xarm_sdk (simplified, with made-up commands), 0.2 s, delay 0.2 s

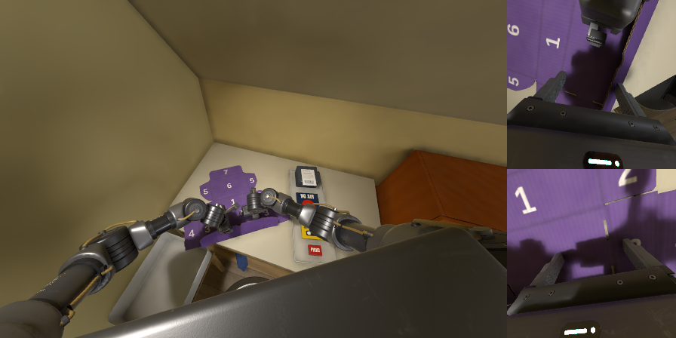R 494 -103 16, 22 1 -98, 5 -100 0, 109. L 462 29 76, 26 -19 -95, -97 -11 -24, 90. Base. Camera 120 -17 875, 61 -15 -78, -24 -97 0
right.set_servo_cartesian([493.9, -103.3, 16.5, -180.0, -12.4, 2.6])
right.set_gripper_position(846)
left.set_servo_cartesian([461.9, 29.4, 75.9, -165.9, -12.5, -86.7])
left.set_gripper_position(694)
base.move(0.0, 0.0, 0.0)

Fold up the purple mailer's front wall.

right.set_servo_cartesian([491.7, -104.5, 6.6, -179.9, -12.0, 2.9])
right.set_gripper_position(847)
left.set_servo_cartesian([410.8, 42.2, 109.3, -166.1, -12.2, -86.6])
left.set_gripper_position(384)
base.move(-0.1, 0.0, 0.0)
